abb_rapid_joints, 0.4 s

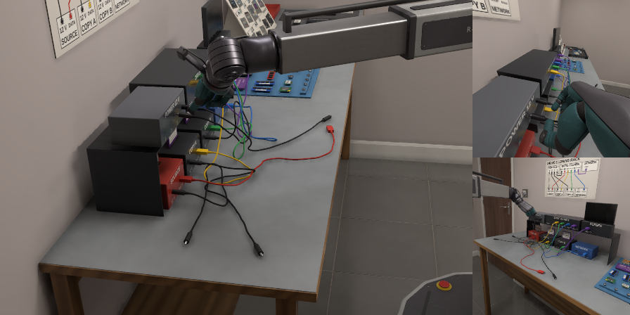R joints -39 88 256 -47 -86 137, 753 372 214, 54 8 -84, 11 -99 -2, 5, tips 17 30 104, 18 65 105, 6 36 86, -9 31 79, -18 32 70. Torso joints 697. Base. Camera 94 1558 777, 38 -80 -46, -91 -41 -4
MoveAbsJ [-39.1,88.5,256.0,-46.9,-86.3,136.7], vmax, fine, tool0;
g_MoveTo 5.1;
Set_thumb [17.2,30.4,104.1];
Set_index [17.8,65.1,105.4];
Set_middle [5.9,35.9,86.2];
Set_ring [-8.9,31.4,78.6];
Set_little [-18.4,32.2,70.2];
Set_torso [696.6];
Set_base [0.0,0.0,0.0];

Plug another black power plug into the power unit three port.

MoveAbsJ [-38.2,89.3,245.8,-43.9,-84.0,130.5], vmax, fine, tool0;
g_MoveTo 5.3;
Set_thumb [17.5,30.4,104.9];
Set_index [17.6,64.6,105.2];
Set_middle [5.9,35.5,86.3];
Set_ring [-9.2,31.5,77.9];
Set_little [-18.1,32.4,70.2];
Set_base [-0.1,0.0,0.0];
